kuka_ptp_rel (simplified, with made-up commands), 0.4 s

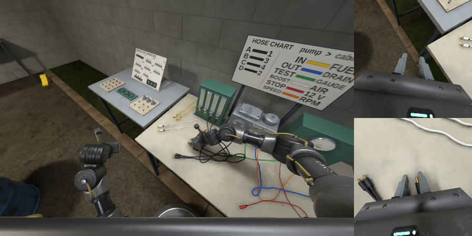R joints 52 32 -83 92 -35 -28 73, 545 -96 17, 36 44 -82, 78 -63 0, 26. L joints -1 -10 26 134 -31 -90 11, 452 343 140, 62 18 -77, 18 -98 -8, 31. Torso joints 874. Base. Head 0 48. Camera 129 0 718, 67 0 -74, 0 -100 0

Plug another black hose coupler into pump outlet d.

R: PTP_REL {A1 0.14, A2 2.36, A3 0.04, A4 0.44, A5 -0.17, A6 3.01, A7 -2.56}
R: GRIP(24.7)
L: PTP_REL {A1 -0.03, A2 -0.02, A3 -0.01, A4 0.07, A5 -0.01, A6 -0.02, A7 0.00}
